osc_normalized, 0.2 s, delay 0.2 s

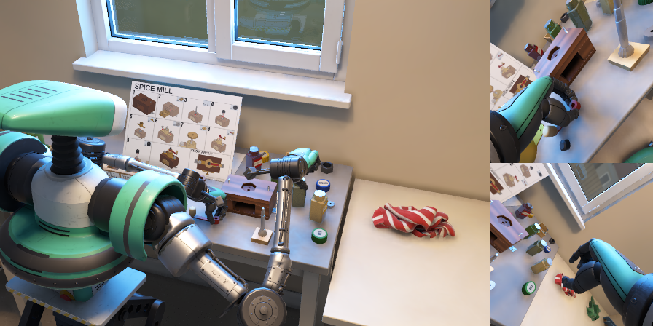R 434 -421 253, 41 -20 -89, 89 29 34, 20, tips 15 22 124, 15 71 125, 7 43 74, -10 41 66, -22 39 60. L 421 -147 24, 0 5 -100, -98 22 1, 12, tips 15 -33 124, 24 -62 126, 6 -59 125, -10 -43 55, -22 -42 51. Base. Camera -641 -740 1064, 75 35 -57, 42 -91 0

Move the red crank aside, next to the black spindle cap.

[0.000, 0.000, 0.000, 0.000, 0.000, 0.000, 0.59, 0.000, 0.000, 0.000, 0.000, 0.000, 0.000, 0.000, 0.000, 0.000, 0.000, 0.000, 0.000, 0.000, 0.000, 0.000, 0.000, 0.000, -0.014, 0.000, 0.000, 0.000, 1.00, 0.000, 0.000, 0.000, 0.000, 0.000, 0.000, 0.000, 0.000, 0.000, 0.000, 0.000, 0.000, 0.000, 0.000, 0.000, 0.000, 0.000, 0.000]
